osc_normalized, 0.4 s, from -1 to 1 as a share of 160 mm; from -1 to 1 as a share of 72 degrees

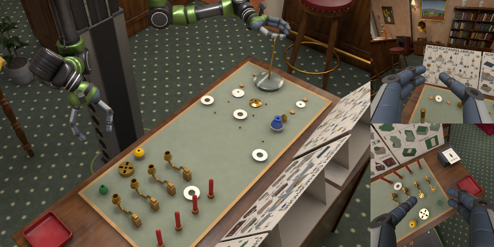R 446 -396 306, 53 -23 -82, -40 -92 0, 60, tips 0 -39 145, 12 38 147, -12 38 147. L 552 430 290, 97 21 -14, 22 -98 0, 25, tips 0 22 145, 12 -20 146, -12 -20 146. Base. Camera 1182 -725 1112, -50 48 -72, 72 70 -4

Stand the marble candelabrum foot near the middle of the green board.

[0.000, 0.000, 0.000, 0.000, 0.000, 0.000, 0.05, 0.000, 0.000, 0.000, 0.000, 0.000, 0.000, 0.000, 0.000, 0.000, -0.190, 0.019, -0.001, 0.004, -0.065, -0.113, 0.59, 0.000, 0.000, 0.000, 0.000, 0.000, 0.000, 0.000, 0.000, 0.000, 0.000, 0.000, 0.000]
